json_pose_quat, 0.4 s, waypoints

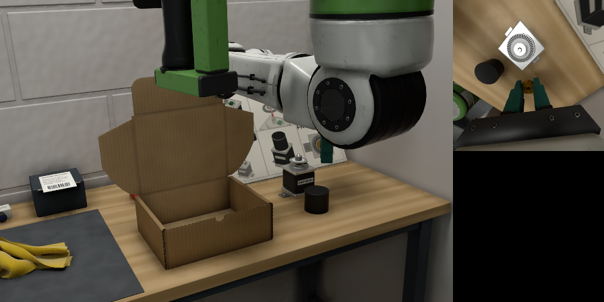R 727 -384 101, 0 0 -100, 70 -71 0, 23. Base. Camera -33 482 489, 77 -56 -31, -60 -80 -4
{"arm": {"position": [0.727, -0.384, 0.101], "rotation": [0.002, 0.925, 0.381, 0.000], "gripper": 0.023}, "base": [0.000, 0.000, 0.000]}

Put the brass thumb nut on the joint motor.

{"arm": {"position": [0.772, -0.340, 0.138], "rotation": [-0.001, 0.877, 0.480, 0.001], "gripper": 0.013}}
